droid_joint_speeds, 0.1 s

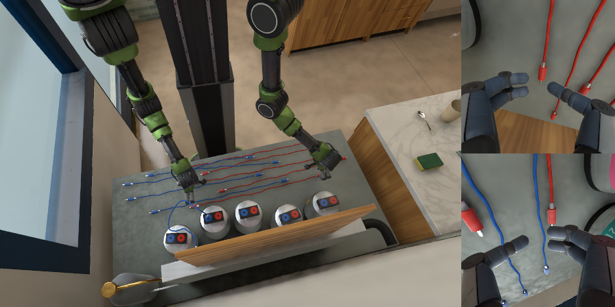R joints -23 -15 80 1 -88 23, 304 -161 42, 32 -13 -94, 95 7 31, 26, tips 0 -22 130, 12 21 130, -12 21 130. L joints 47 0 67 -25 -86 -30, 280 507 52, 16 20 -97, -98 -11 -19, 26, tips 0 22 130, 12 -21 130, -12 -21 131. Torso joints 821. Base. Camera 717 22 1250, -46 4 -89, 14 99 -3

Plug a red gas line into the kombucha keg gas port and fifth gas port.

[-0.06, 0.23, -0.09, -0.03, -0.13, 0.03, 0.79, 0.000, 0.000, 0.000, 0.000, 0.000, 0.000, 0.000, 0.000, 0.000, 0.01, -0.01, 0.01, 0.00, 0.00, -0.01, 0.79, 0.000, 0.000, 0.000, 0.000, 0.000, 0.000, 0.000, 0.000, 0.000, 0.000, 0.000, 0.000, 0.00]
